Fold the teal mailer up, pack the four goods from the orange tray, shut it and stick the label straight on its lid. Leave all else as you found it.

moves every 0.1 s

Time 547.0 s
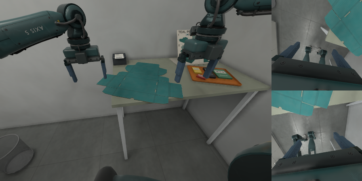C537 R551548331500600501597500525110e605493279 L452558345500600500597500524110e409520285 E486537

hold
R500498500 L500498500
R500494500e500494500 L500494500e500494500
R500488500e500487500 L500488500e500488500
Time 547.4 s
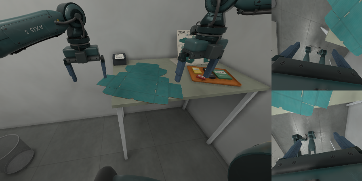C537 R551548331500600501597500525110e605494279 L452557345500600500597500524110e409520285 E486537

R500483500e500482500 L500483500e500482500
R500478500e500480500 L500479500e500479500
R500473500e499477499 L500473500e501476500
R500474500e499477499 L500474500e501477500
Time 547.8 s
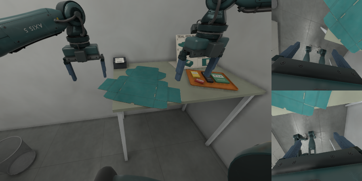C537 R551546331500600501597500524110e605494278 L452556346500600500597500524110e410520285 E486537

R500478500e500479500 L500478500e500479500
R500480500e500480500 L500480500e500479500
R500482500e500480500 L500481500e500480500
R500481500e500480500 L500480500e500480500
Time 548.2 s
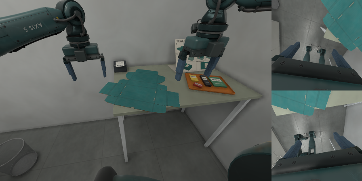C537 R551546331500600501597500525110e605493278 L452556346500600500597500524110e410520285 E486537

R500481500e500480500 L500481500e500480500
R500480500e500480500 L500480500e500480500
R500479500e500480500 L500479500e500480500
R500480500e500480500 L500480500e500480500
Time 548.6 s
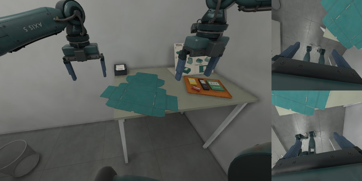C537 R551546331500600501597500525110e605493278 L452556345500600500597500524110e410520285 E486537

R500482500e501481500 L500482500e500481500
R500482500e501481500 L500482500e499481500
R500479500e500480500 L500479500e500480500
R500480500e500480500 L500480500e500480500
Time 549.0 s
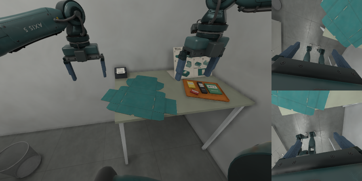C537 R551546331500600501597500525110e605493278 L452556345500600500597500524110e410520285 E486537

R500481500e500480500 L500481500e500480500
R500482500e500480500 L500482500e499481500
R500485500e501481501 L500485500e498482500
R500491500e501487501 L500491500e498488500
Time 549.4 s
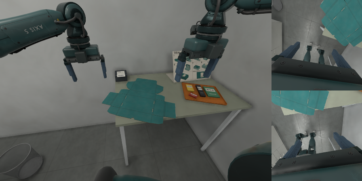C537 R551548331500600501597500525110e605494279 L452558345500600501597500524110e410520285 E486537

L500497500
hold
hold
hold
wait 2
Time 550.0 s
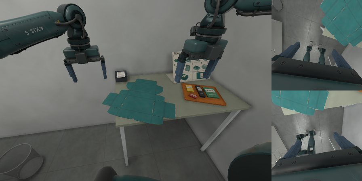C537 R551548331500600501597500525110e605493279 L452558345500600500597500524110e409520285 E486537

B503497499
B508492499
B513487498
B517482497
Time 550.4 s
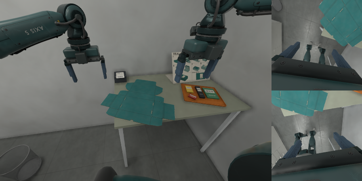C537 R551548331500600501597500525110e606493279 L452558346500600501597500524110e409520286 E486537

B522478495
B526475495
B529471495
B531468494
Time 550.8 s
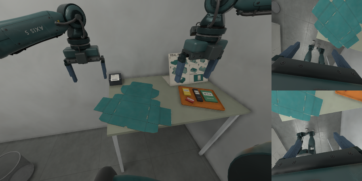C537 R551548331500600501597500525110e606493279 L452558345500600500597500524110e410520285 E486537

B534465493
B535464493
B537463493
B538462493
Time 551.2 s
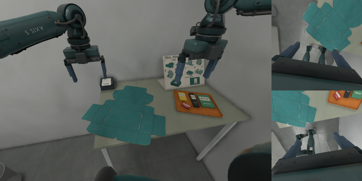C537 R551548331500600501597500525110e605493279 L452558345500600500597500524110e409520285 E486537

B537462493
B536463493
B535465493
B533467494
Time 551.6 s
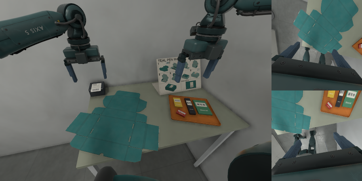C537 R551548331500600501597500525110e605493279 L452558345500600500597500524110e409520285 E486537

B530470494
B527473495
B524476495
B519481496
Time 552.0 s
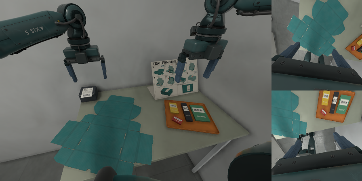C537 R551548331500600501597500525110e605493279 L452558345500600500597500524110e409520285 E486537

B514486497
B510490498
B506494499
hold
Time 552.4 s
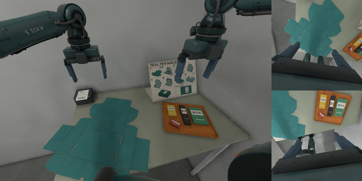C537 R551548331500600501597500525110e605493279 L452558345500600500597500524110e409520285 E486537

hold
hold
E504507
E515526
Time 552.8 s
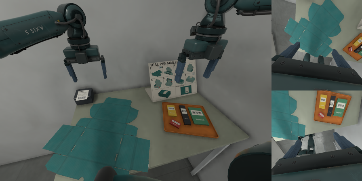C537 R551548331500600501597500524110e606493279 L453558346500600500597500524110e410520286 E486537

E526546
E529552
E522539
hold
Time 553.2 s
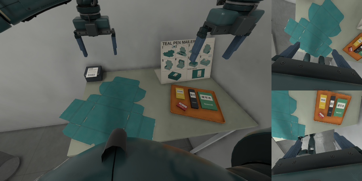C548 R562544327500600501599500514110e610489269 L465554352500600500599500513110e416516297 E492548

hold
hold
hold
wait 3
R501500500
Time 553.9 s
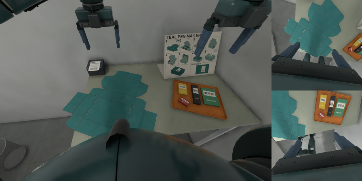C550 R563544326500600501599500512110e611488267 L467553353500600500599500511110e417515299 E493550

R505501500500502501500
R510501499501504501500
R515502498501506502500
R519503498501507503500e511508488
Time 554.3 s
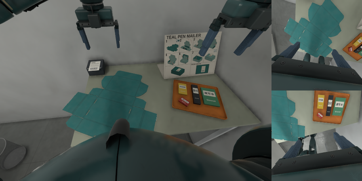C550 R568544326497600502600502505110e614491265 L467553353500600500599500511110e417515299 E493550

R522506497500508503500e513510485
R524508496500509504500e516515484
R525512494500511505500e519521483
R524515493500511506500e520525483
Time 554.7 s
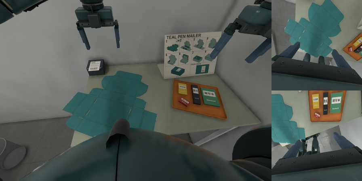C550 R579549324491600503599509491110e621497258 L467553353500600500599500511110e417515299 E493550

R522519493499511507500e520530484
R518524493498510509500e519535486
R511528493497508510500
R503531493497507510500
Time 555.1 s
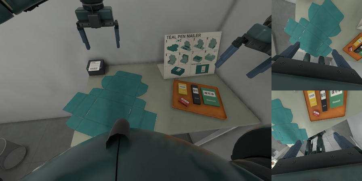C550 R585559321477597502595523477110e629512252 L467553353500600500599500511110e417515299 E493550

R494533494496505510500e512544499
R485535497495503510500e508545507
R477535499495502509500e505546513
R469533502494502509500e501548518
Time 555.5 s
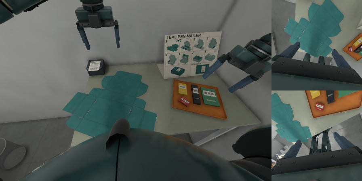C550 R578574320463593497589535470110e633532254 L467553353500600500599500511110e417515299 E493550

R463530504494503508500e495544526
R458528506493503505500e491538530
R454523507493503503500e486531536
R451520505493502501500e482526538
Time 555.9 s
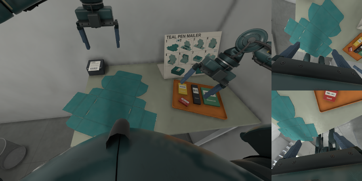C550 R559585322456589489585537462110e629549267 L467553353500600500599500511110e417515299 E493550

R449517503494500498500e479518541
R450513502496499496500e476511542
R453510501498498494500e474505541
R455509498499497493500e472499540
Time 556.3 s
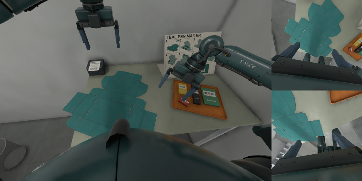C550 R538591323463591483588529462110e619554285 L467553353500600500599500511110e417515299 E493550

R459508497501497491500e471493538
R465506497502498490500e472488534
R471505497504498490500e472485530
R476505498505498489500e472484527
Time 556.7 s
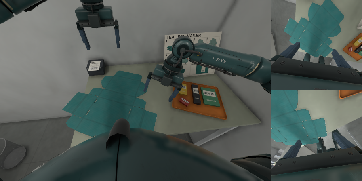C550 R524594322478596486593516466110e606550300 L467553353500600500599500511110e417515299 E493550

R481505499506499489500e474481523
R485504500506499490500e476481519
R489503500506499492500e481483514
R492502501506499492500e482483512
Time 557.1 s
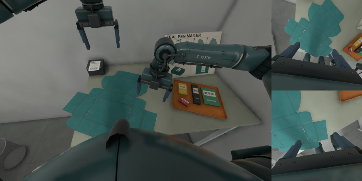C550 R517595322492600494595506468110e596542309 L467553353500600500599500511110e417515299 E493550

R495502501505500493500e485486509
R496501502504500495500e488488507
R498501501503500497500e491492504
R499501501502500498500
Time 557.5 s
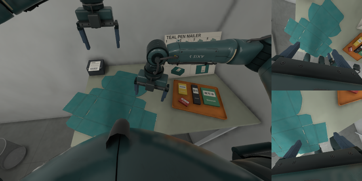C550 R516596322499600500595500469110e591537312 L468553353500600500599500511110e417515299 E493550

hold
hold
R490509496500501500460 L491522497500505500490
R479519491500502500460 L482544494500510500500
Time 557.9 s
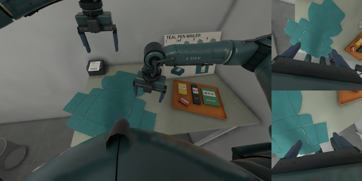C550 R513599321500600500595500467101e588538313 L465560352499600500600501506101e415517299 E493550

R474524489500503500460 L476555493500511500500
R475523490500503500460 L477553493500511500500
R477522490500502500460 L479552492500511500500
R476522490500502500467 L478553492500512500500
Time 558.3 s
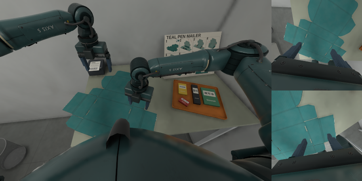C550 R502609317500600500593500464065e578544317 L455583349500600501599500489100e403529295 E493550

R475523490500503500500 L477552493500512500500
R475523490500503500500 L478553493499511500500
R476522490500503501500 L479552493500511500500
R476523490500502501500 L478552493500511500500
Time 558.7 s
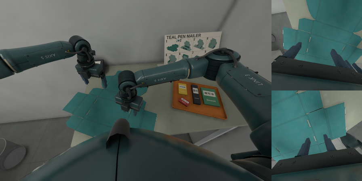C550 R492619313500600499592500460046e566550318 L446606346500600500596500472100e396540291 E493550

R476523490500502500500 L478552492500511500500e489519490
R477523491501503500500 L479552493500511500500
R484527493 L483553494500509500500
R492530496 L488552496500506500500
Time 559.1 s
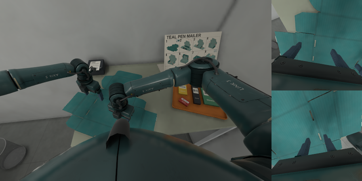C550 R484630309500600500590500457046e556557318 L438628343500600500591500459100e393549287 E493550

R497526499 L494538498
R499519500 L498523499500501500500
R500511500 L500511500
R501506501 L501507500
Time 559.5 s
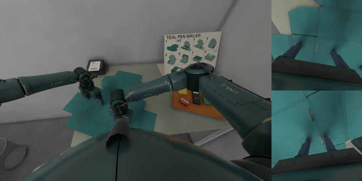C550 R483637310500600501590501457045e554561317 L436637343500600500590500457100e394554287 E493550

R506506504499497500500 L502507499500497500500
R513506509499493500500 L505507498500493500500
R525506519500488499500 L510507496499487500500
R535506527500483499500 L515507494499482500500
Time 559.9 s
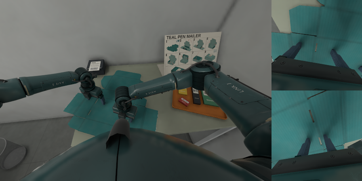C550 R489636314499600500595501469046e559560317 L439637343500600501595500468100e394555288 E493550

R540506533500480499500 L520507491499479500500
R542507536500478499500 L522507489499477500500
R539507535500478499500 L523507489499477500500
R535507532500480500500 L523507489499479500500
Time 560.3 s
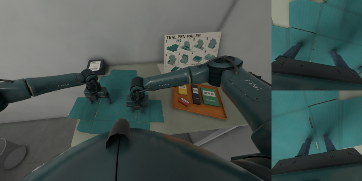C550 R504636327499600500600501500045e572555317 L447637339500600501600500499100e397556289 E493550

R526507525500486499500 L518507491499485500500
R518504517499492499525 L512507493499490500500
R508492506500502500500 L507509496
R499480496501512500500 L504511496
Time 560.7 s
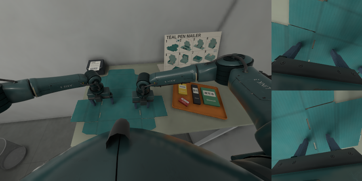C550 R509634331499600500600501505065e577553316 L451636338500600501599500511100e398556290 E493550

R491481487501522500500e499490502
R489493482501529500500
R487500479501532501500
R487500478501532501500
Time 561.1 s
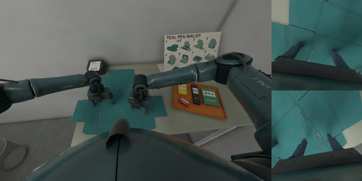C550 R504631323499600502593502463070e576552317 L451637338500600501599500511100e398557290 E493550

R487500479500532501500
R487501480501533501500
R487501480501533501500
R487501479501532502500
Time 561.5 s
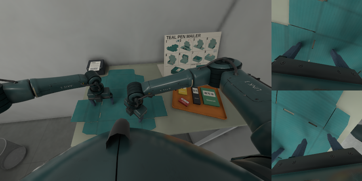C550 R499631314499600504565504424070e572556316 L451637338500600501599500511100e398557290 E493550

R487500479501532501500
R487500479501533501500
R487501479501533501500
R488502481501531501500
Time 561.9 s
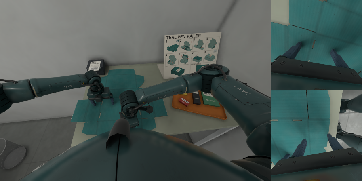C550 R493631304499600506523506403070e566562316 L451637338500600501599500511100e398557290 E493550

R492508488500519501500
R498515496
R500516501
R500512501500500500500
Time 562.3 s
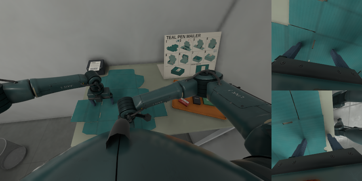C550 R492636303499600506512506401070e564567314 L451637338500600501599500511100e398557290 E493550

R500507501
hold
hold
R495502505500503500500 L500513497498503501500
R491502509500506500500 L499515496498506502500
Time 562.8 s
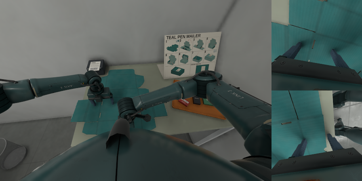C550 R491637303500600506510506401070e563568314 L451637338500600501600500510100e398557290 E493550

R491502511 L498516495499506502500
R494501510 L498516493498505502500
R497499511
R497497511
